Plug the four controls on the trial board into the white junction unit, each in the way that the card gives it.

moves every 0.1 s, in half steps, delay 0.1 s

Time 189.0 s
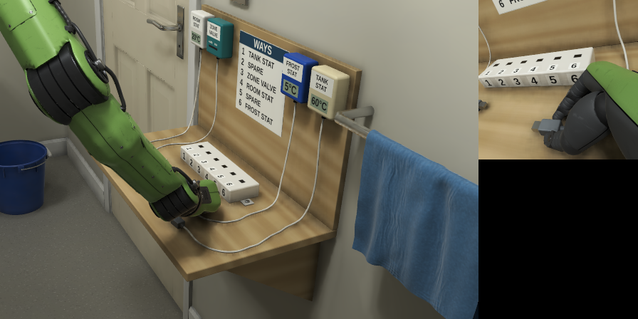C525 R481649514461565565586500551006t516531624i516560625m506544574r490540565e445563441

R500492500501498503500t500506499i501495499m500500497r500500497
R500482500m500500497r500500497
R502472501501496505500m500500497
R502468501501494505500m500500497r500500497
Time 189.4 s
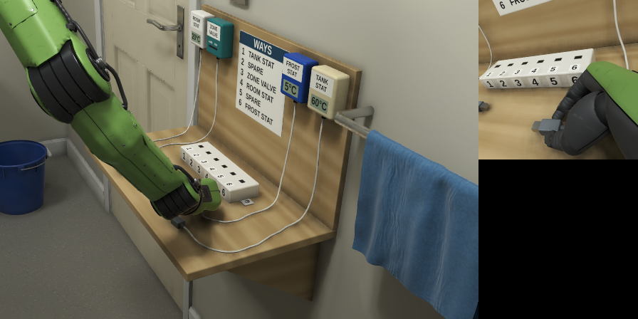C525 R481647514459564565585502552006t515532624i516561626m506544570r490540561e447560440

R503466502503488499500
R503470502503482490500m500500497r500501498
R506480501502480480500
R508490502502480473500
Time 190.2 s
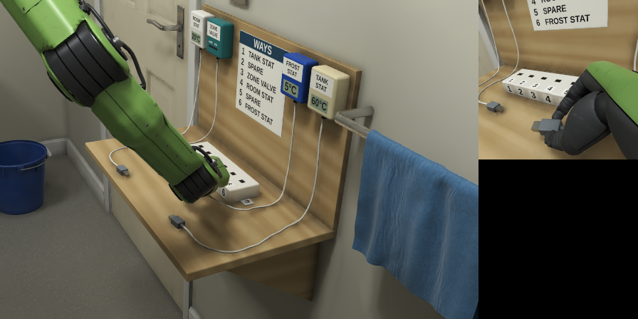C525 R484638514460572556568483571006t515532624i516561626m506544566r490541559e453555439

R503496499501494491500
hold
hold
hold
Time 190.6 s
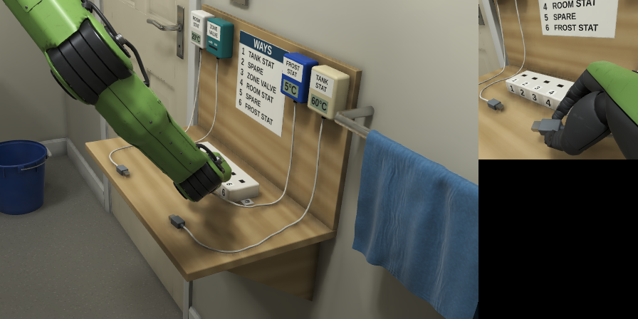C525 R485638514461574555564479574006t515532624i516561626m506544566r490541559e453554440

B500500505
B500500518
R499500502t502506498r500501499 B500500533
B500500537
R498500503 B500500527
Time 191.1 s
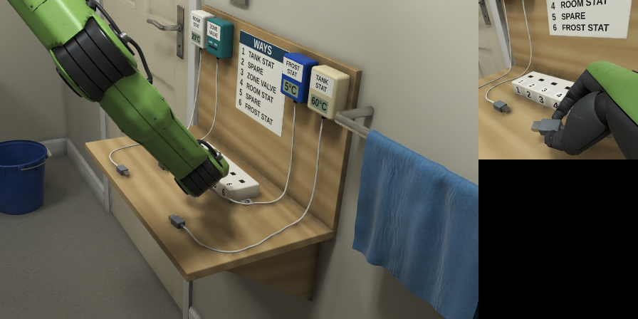C525 R481638523458574553560479577005t516532624i516561626m506544566r490542558e455554448

hold
hold
hold
R501500498
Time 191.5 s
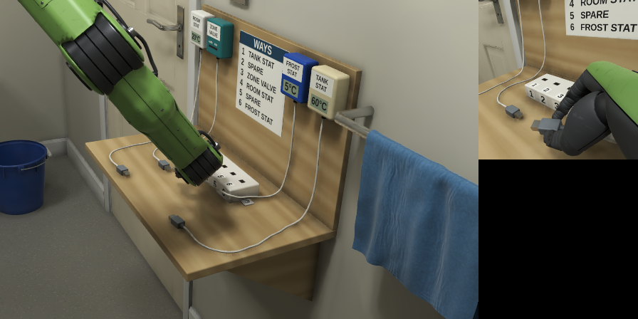C525 R479638527456574551557479579005t517532624i516561626m506544566r490542558e455554449

hold
hold
Rt499505499i500494498
hold
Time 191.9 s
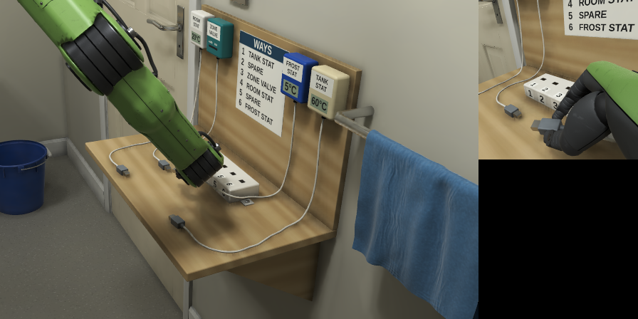C525 R480638527456574551557479579005t517532624i516561626m506544566r490542558e455554449

hold
hold
hold
R504496500501494491500
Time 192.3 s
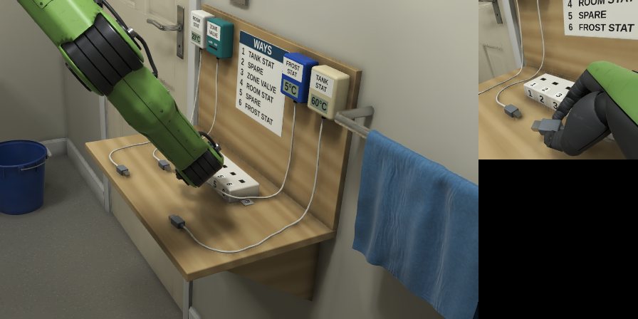C525 R480638527456574551557479579006t516531624i516560625m506544566r490542558e455554449

R510494503501490482500
R514492504501486475500
R516490505503482472500
R516488505502482469500
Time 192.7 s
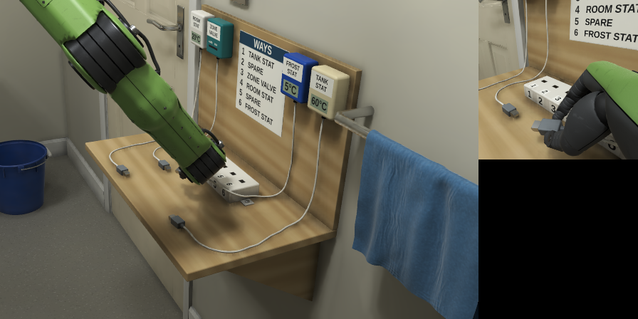C525 R482637527463579548547471583006t516531624i516560625m506544566r490542558e457553450

R516490505502482469500
R515490502502482469500
R515488502502480469500
R515486502501480470500
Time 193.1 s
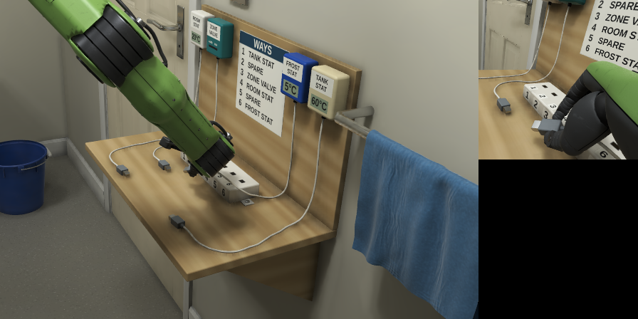C525 R486635528476586546526461588006t516531624i516560625m506544566r490542558e460551451

R514484504499480469500
R516484505499480469500
R515482502498480471500
R515480502498478471500
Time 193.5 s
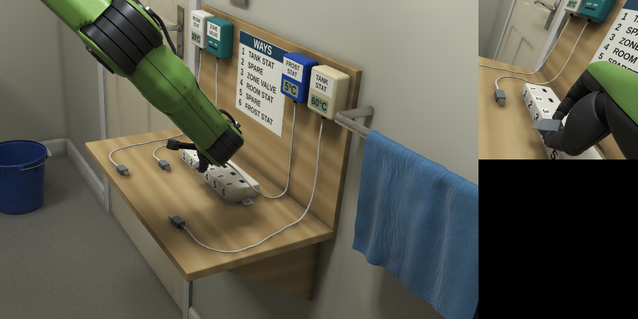C525 R490632529489590543503457590006t516531624i516560625m506544566r490542558e463546452

R515480502497478470500
R517482503494478471500
R519482504494480471500
R521486503494482471500
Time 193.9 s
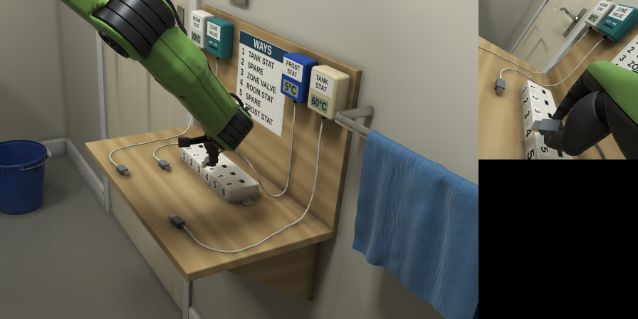C525 R494628529503592539479462590006t516531624i516560625m506544566r490542558e468539453

R522490502493482468500
R524492503492484467500
R524494503492486467500
R524498503492486467500
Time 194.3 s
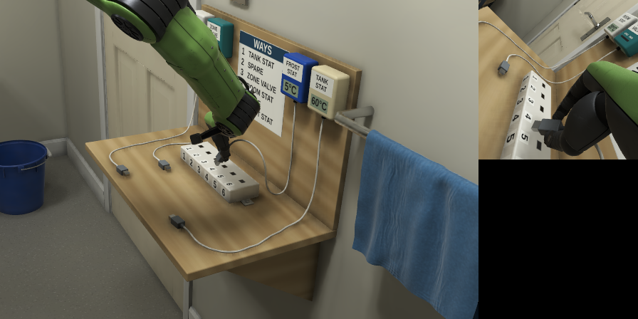C525 R500626529520591535460475588006t516531624i516560625m506544566r490542558e471534455

R522500502492486467500
R523498500492486467500
R523498500492488467500
R521504501494490471500
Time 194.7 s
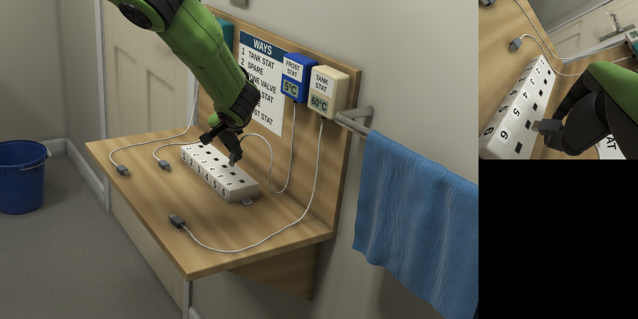C525 R506625529539586533446492584006t516531624i516560625m506544566r490542558e472531456

R517512499497494473500
R508522498502500480500
R498528496507504488500
R495528497507506492500
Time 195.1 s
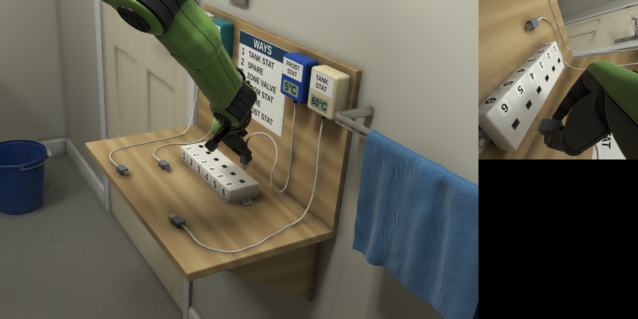C525 R509628529552579534444502582006t516531624i516560625m506544566r490542558e469537454

R496522500505504496500
R497512501504502498500
hold
hold
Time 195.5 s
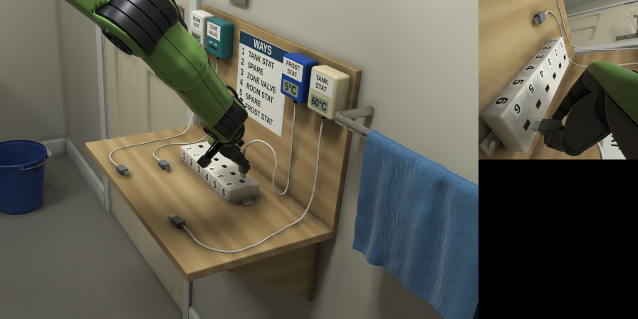C525 R509632529555576535446501584006t516531624i516560625m506544566r490542558e467541454

hold
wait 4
R498500499499504502500
R498502499499506502500
R498504499
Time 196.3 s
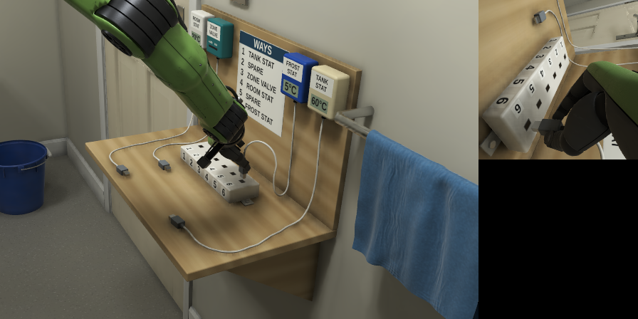C525 R509632529555576534447501585006t516531624i516560625m506544566r490542558e467541454

R498506499
R498506499501502498500
R498506499
R498508499501502498500
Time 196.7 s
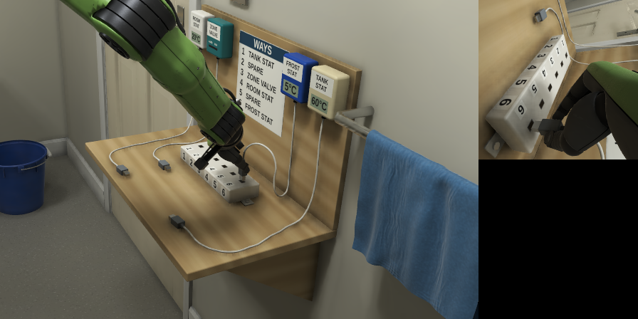C525 R509634529556576533448501586006t516531624i516560625m506544566r490542558e466543453

R498508499
R498508499503502499500
R500508500
R500504500501500498500
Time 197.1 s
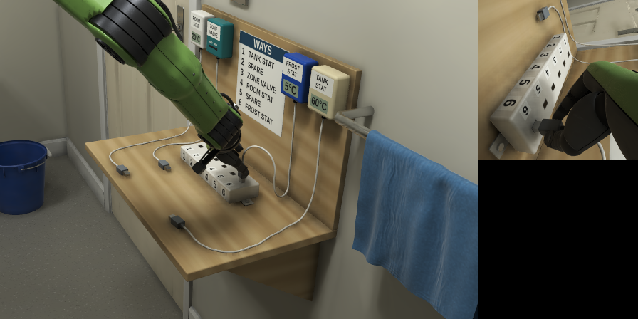C525 R508635529557575533449500586006t516531624i516560625m506544566r490542558e464546453

Rt501508498i501494498m500501499
Rt501509498i501492498m500501498r500501499
Rt502510497i502491497
Rt502515495i502486495
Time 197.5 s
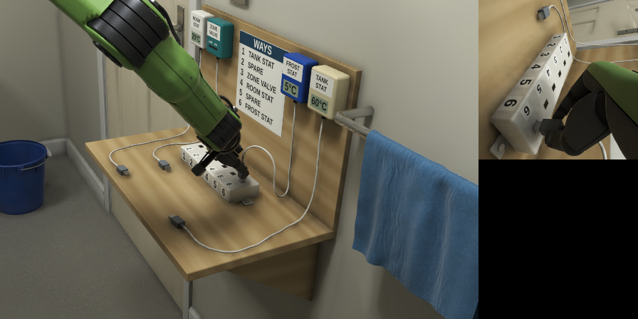C525 R508635529557575534449500586006t515532624i515561625m507545564r490543557e464546453

R499502497t504525490i505475489
R500502496499502502500t505535483i507465481
R501506494501504503500t505532485i507468483
R501510494503504502500t505534483i508465481m500500499r500500499
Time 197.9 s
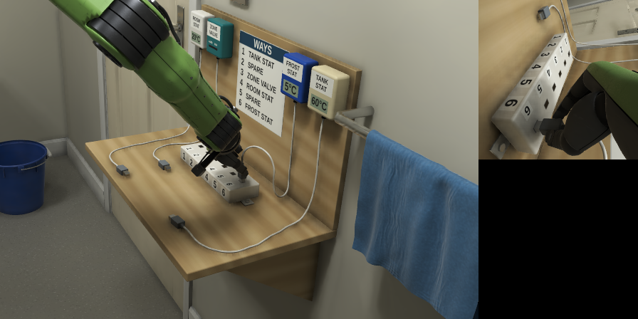C525 R508636528557575533450500587004t516534623i516560625m507545564r490543557e464546453

R501512494502506504500
R504512493502506504500
R505514491501508505500i508465480
R503516490501510505500
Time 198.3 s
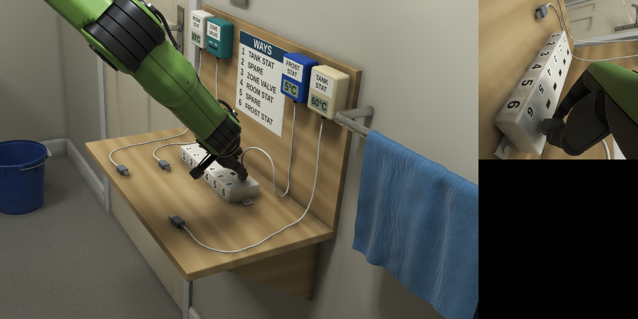C525 R509637528556576534453496588003t514535623i515560625m507545563r490543556e462548454

R504516489500510507500
R505518487500510507500
R507520488501508505500
R506518490501508505500
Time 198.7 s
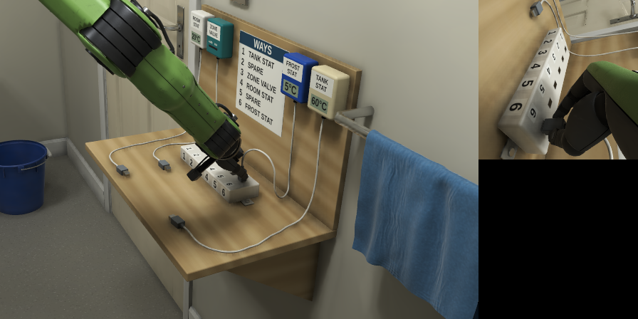C525 R509638528554577532458492590002t512536623i515561625m507545563r490543556e461550454

Rt508532484
hold
R504514489
hold
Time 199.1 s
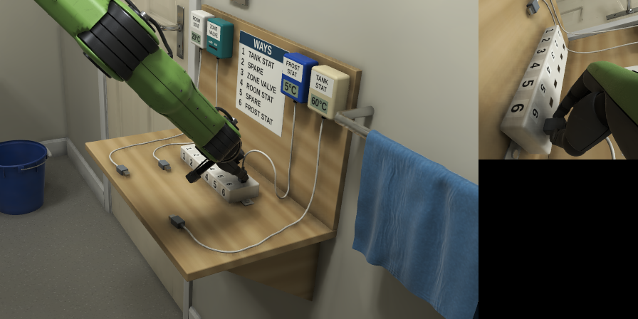C525 R509639528554578533460490591002t511536622i515562625m507545563r490543556e461551455

R504512489t508529486i507466482
R502508492496502502500t508525489i506469486
R503502495t507522491i505472488
R501500498t507520492i505474489
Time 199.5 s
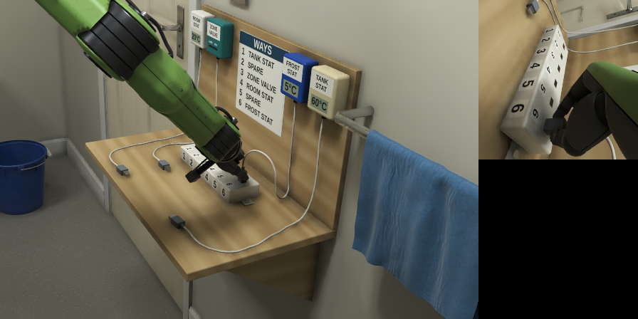C525 R509639528553579532460490591002t511536622i516562625m507545563r490543556e461550454

R500496500497500501500t506519493i504476490
R499496502t505518494i503477491
R499496502t505518494i504478492
Rt505518494i504479492
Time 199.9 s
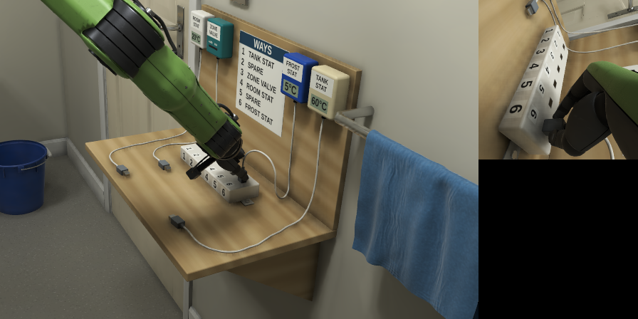C525 R509638528552579531460491591004t512534623i515561625m507545563r490543556e462549454

R500496500t504519493i503481492
hold
hold
R498498499500500500500t503518494i503481493
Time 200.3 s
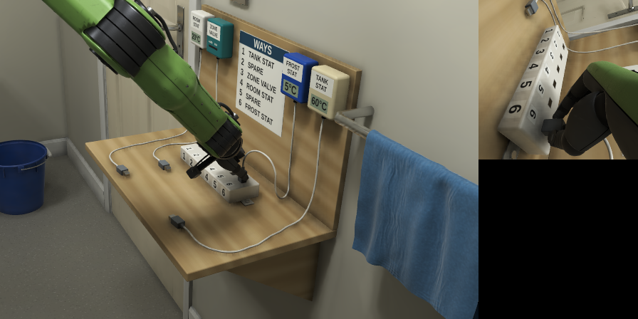C525 R509638528552580531460491591004t512534623i516561625m507545563r490543556e462549454

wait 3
Rt503516494i503484494
Rt501507498i501493498
Rt500499500i500501500
Rt500498500i499502500
Rt500497500i499503500
Rt500496500i500503500
Rt501495500i500504500m500499504r500498504
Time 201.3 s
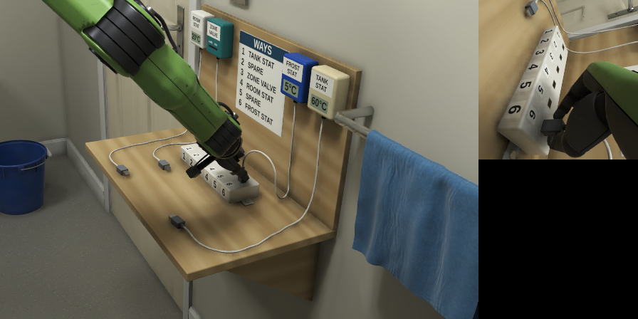C525 R509638528552579531460491591009t512530624i515565625m507545563r490543556e462548454

Rt502496501i500502500r500499505
Rt503498501i500501500m500499508r500499505
Rr500499506
hold
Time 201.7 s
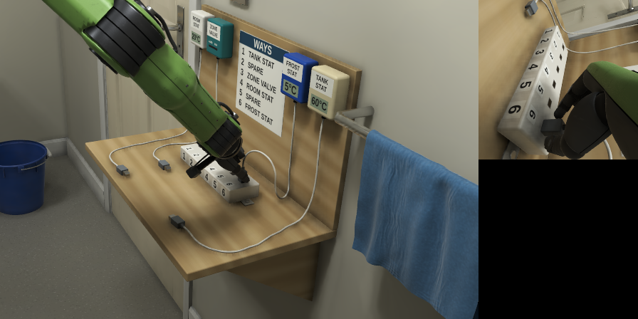C525 R509638528552579531460491591013t514527625i515567626m507543570r490541562e462549454

R498494499498500503500m500500502r500499504
R495484497496498507500m500500502
R493474496494496510500m500500502
R491466495492496514500m500500502
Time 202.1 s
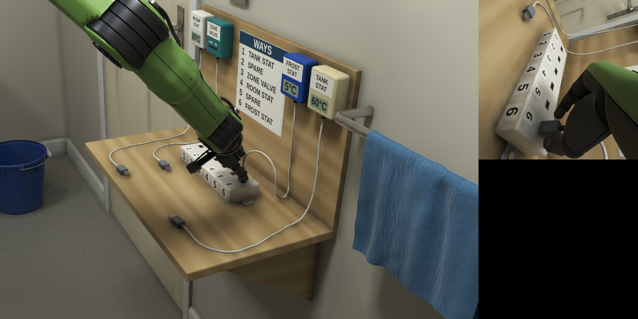C525 R508635528548582529459492591013t515527625i515567626m507543573r490540566e465544453

R485464494489496519500
R475468492485498521500
R459492487484504516500
R445518484484512507500
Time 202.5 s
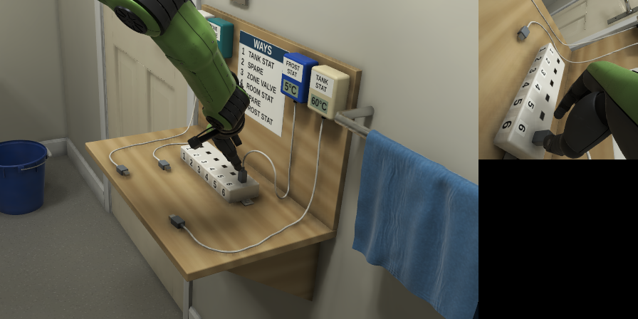C525 R502630525537591520460496591013t515527625i515567626m507543574r490540566e472531454

R442526480485520503500
R448524474484524500500
R461520472485526498500
R475516476486526496500
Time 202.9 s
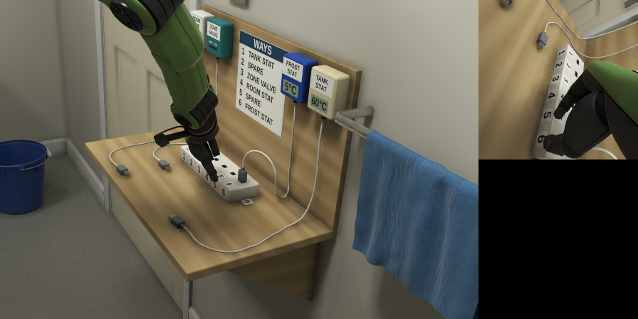C525 R491636520539592503476506597013t515527625i515567626m507543574r490540566e470532450

R484510479489522496500
R490506482492518498500
R495504488495512497500
hold
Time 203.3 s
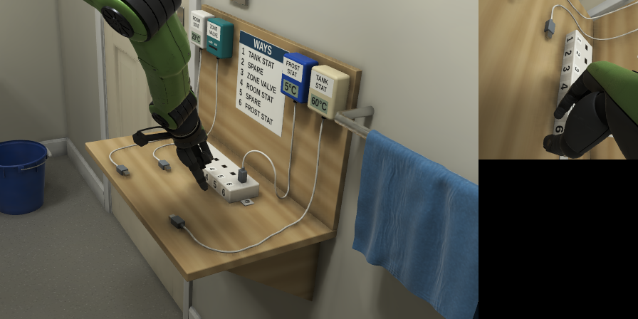C525 R489637515541591492490513599013t515527625i515567626m507543574r490540566e468534448

R500500500500500500500
hold
hold
B500500504
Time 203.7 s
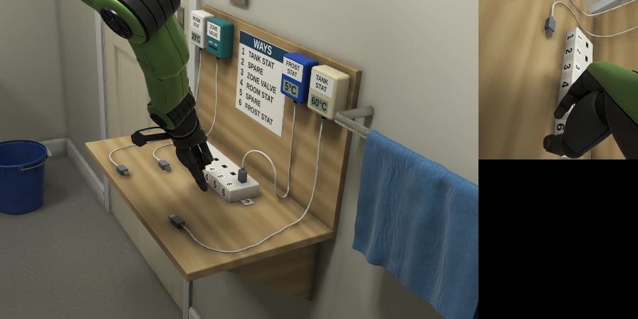C525 R489637515541591492490513599013t515527625i515567626m507543574r490540566e468534448

B500500513
B500500525
R498498503 B500500537
B500500547
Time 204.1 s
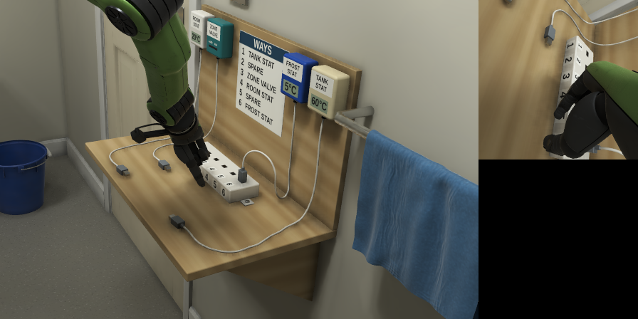C525 R485637524541591495483513598013t515527625i515567626m507543574r490540566e469534456

B500500555
B500500562
B500500569
B500500575
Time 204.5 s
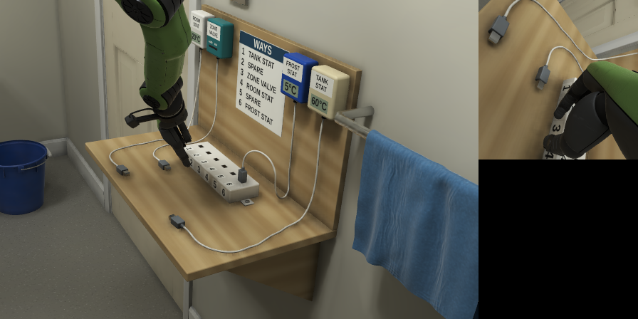C525 R473637548542591503466513593013t515527625i515567626m507543574r490540566e470534478

R497500501 B500500577
B500500578
B500500579
B500500577
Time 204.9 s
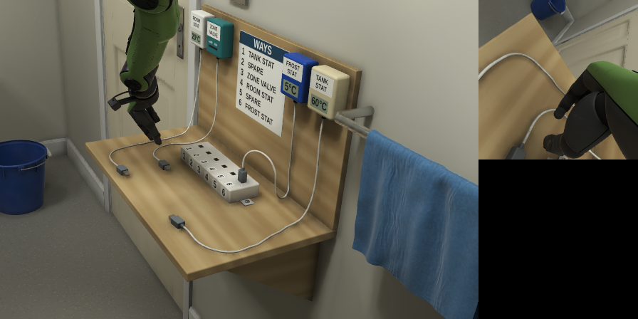C525 R450637574540591512445513582013t515527625i515567626m507543574r490540566e464534505

B500500574
B500500569
B500500562
B500500553
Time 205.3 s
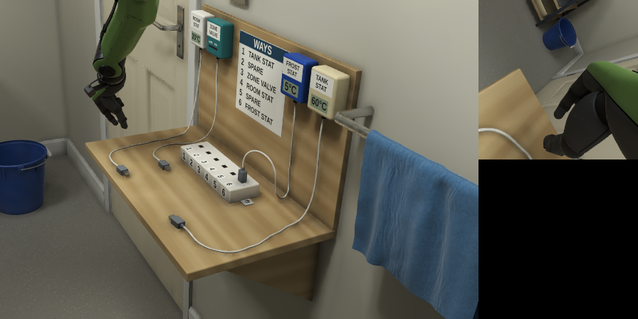C525 R426637592536591520429513569013t515527625i515567626m507543574r490540566e454534527

B500500544
B500500534
R502500501 B500500524
B500500513
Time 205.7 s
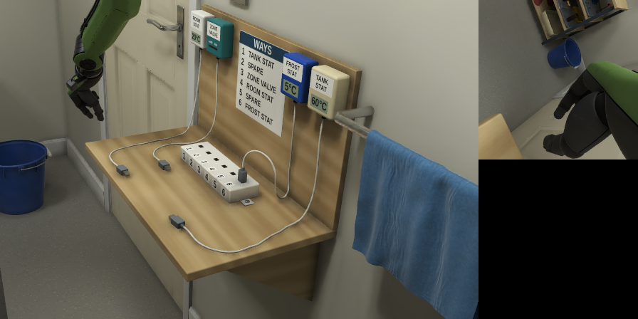C525 R412637599534591524422513561013t515527625i515567626m507543574r490540566e447534538

R503500499
hold
hold
hold
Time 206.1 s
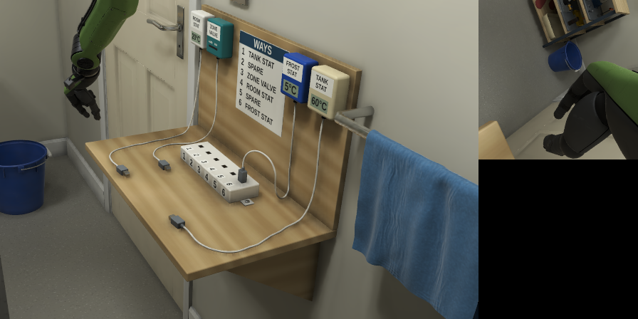C525 R412637600534591524421513560013t515527625i515567626m507543574r490540566e446534539

hold
R508502498500510496500
R519506495501520491500
R526506492500528488500
R531506491501532487500
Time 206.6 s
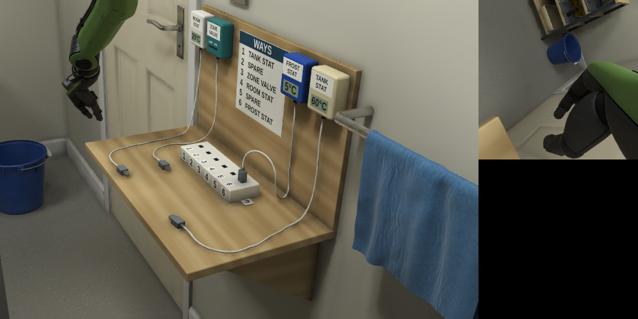C525 R415638599540589521428516568013t515527625i515567626m507543574r490540566e446536537

R531504491501532487500
R532504489501534487500
R534502490502534485500
R533502487502534485500
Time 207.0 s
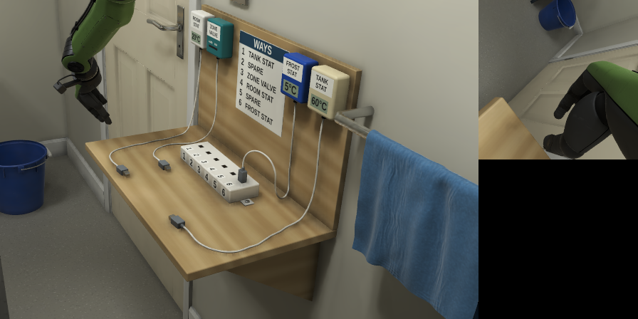C525 R422639596553585509449522583013t515527625i515567626m507543574r490540566e445540534

R533500487502534485500
R534500485502534485500
R531500486502534485500
R531500486502534485500
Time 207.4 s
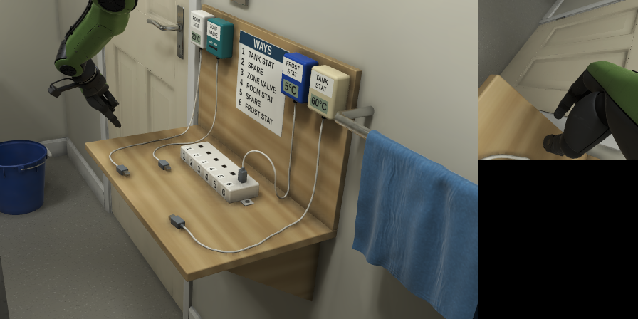C525 R430639593562578496475525594013t515527625i515567626m507543574r490540566e443545532

R531500486502534485500
R531500483502534485500
R531498483502534485500
R531498483500534484500
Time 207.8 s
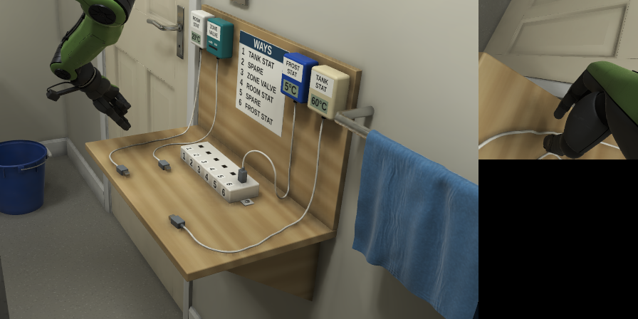C525 R437639589567571480503525597013t515527625i515567626m507543574r490540566e440551530

R531498483500534484500
R528498484502534485500
R526496483502534485500
R527496481500534484500
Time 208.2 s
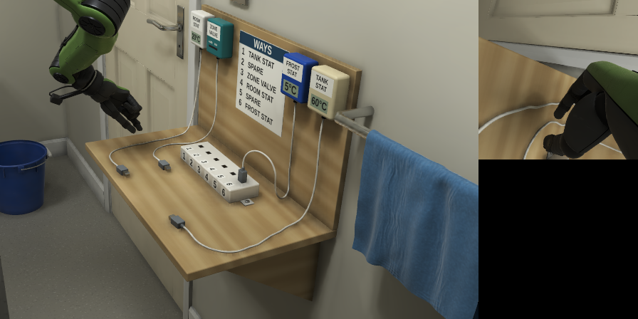C525 R444638584568564463530522593013t515527625i515567626m507543574r490540566e435556531

R528496480501534482500
R527496479502534485500
R525496478503532483500
R524494479501532482500
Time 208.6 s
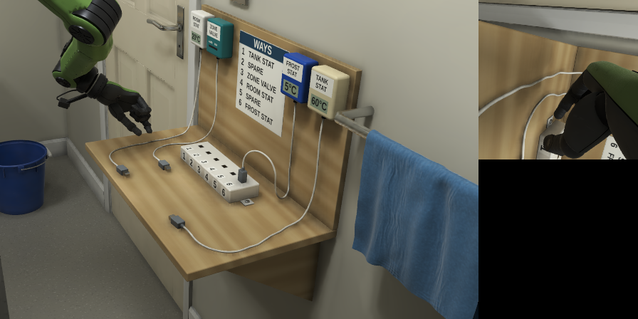C525 R449638579563556447555516582013t515527625i515567626m507543574r490540566e431560532

R524494479501532482500
R522494478501532482500
R520494477501530482500
R518494478502526485500
